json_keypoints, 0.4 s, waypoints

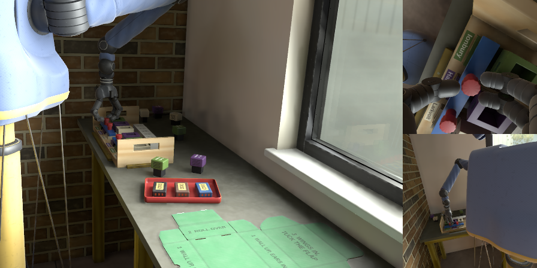R 582 -85 934, 0 1 -100, 91 -40 0, 26, tips 0 -25 159, 15 23 160, -15 23 160. Base. Camera -1278 -1197 1518, 91 31 -28, 33 -94 6
{"arm": {"points": [582.2, -85.3, 1053.8, 561.2, -75.4, 933.8, 603.0, -93.9, 933.7], "thumb": [0.0, -24.9, 158.9], "index": [15.2, 23.3, 160.2], "middle": [-15.2, 23.4, 160.0]}, "base": [0.0, 0.0, 0.000]}

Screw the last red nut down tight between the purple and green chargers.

{"arm": {"points": [582.3, -85.8, 1053.5, 562.4, -76.7, 933.5, 602.5, -93.5, 933.5], "thumb": [0.0, -22.9, 158.9], "index": [15.2, 21.3, 160.2], "middle": [-15.2, 21.4, 160.0]}, "base": [0.1, 0.1, 0.000]}
